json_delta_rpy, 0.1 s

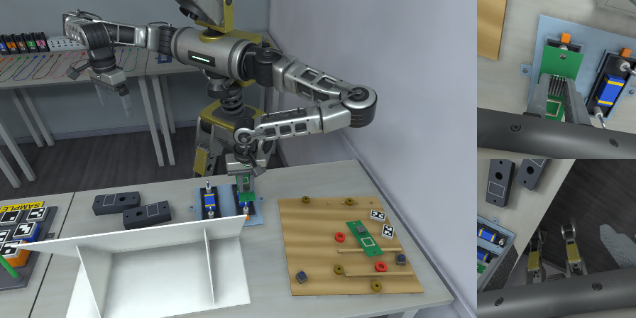R 391 -98 310, 0 0 -100, 0 -100 0, 110. L 270 292 100, 0 0 -100, 71 -70 0, 20. Base. Camera 819 700 772, -61 -48 -63, -60 80 -2

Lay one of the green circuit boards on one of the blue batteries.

{"left": {"position": {"x": 0.5, "y": -2.1, "z": -3.4}, "grip": 0.08}}
